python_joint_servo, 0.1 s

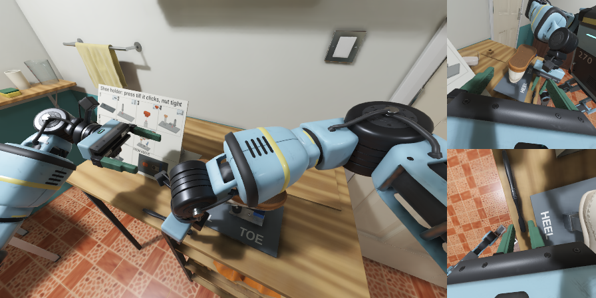R joints 126 8 -102 109 -101 67 45, 417 77 50, 17 23 -96, 86 -51 4, 28. L joints 83 35 -28 82 -56 92 -63, 539 164 205, -22 -94 -26, -97 23 -2, 110. Torso joints 355. Base. Camera 217 -7 466, 77 -7 -64, -8 -100 0
right.servo_j([2.206, 0.145, -1.774, 1.908, -1.770, 1.174, 0.778])
right.gripper.move(0.028)
left.servo_j([1.450, 0.612, -0.485, 1.429, -0.984, 1.599, -1.098])
left.gripper.move(0.110)
torso.move(0.355)
base.move(0.000, 0.000, 0.000)

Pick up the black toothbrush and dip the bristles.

right.servo_j([2.210, 0.130, -1.805, 1.896, -1.784, 1.144, 0.788])
left.servo_j([1.462, 0.613, -0.482, 1.433, -0.981, 1.599, -1.087])
torso.move(0.350)
